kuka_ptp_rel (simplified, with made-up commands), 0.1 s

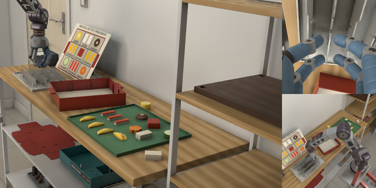R joints -34 24 110 0 46 28, 725 283 111, 0 -1 -100, 99 11 0, 14, tips 18 -15 147, 18 15 146, -18 15 146, -18 -15 146. Torso joints 345. Base. Camera -39 -1715 657, 55 78 -31, 82 -57 4

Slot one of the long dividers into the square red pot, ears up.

PTP_REL {A1 -1.13, A2 1.62, A3 -2.07, A4 0.03, A5 0.86, A6 3.10}
GRIP(15.0)
